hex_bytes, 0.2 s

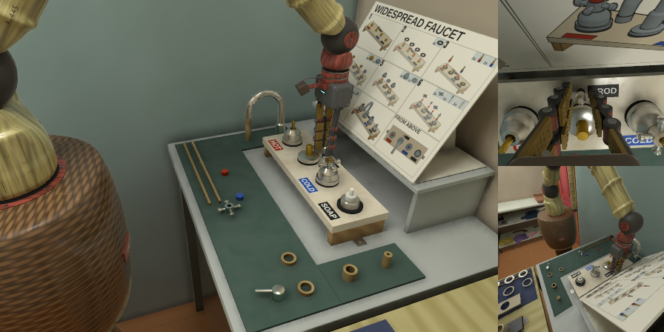R 195 512 873, -1 100 -1, 32 0 -95, 24. Camera 599, 0 55 84, 100 1 0

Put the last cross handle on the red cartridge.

8008007C1800800800D09
